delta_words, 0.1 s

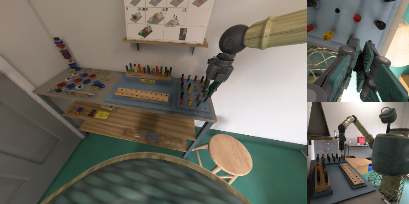R 273 341 391, 0 100 1, 98 0 -21, 8. Base. Camera 487, 0 73 68, 100 0 0

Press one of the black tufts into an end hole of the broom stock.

R left 49 up 6 away 16 tipaway 0 close 8 B500500500
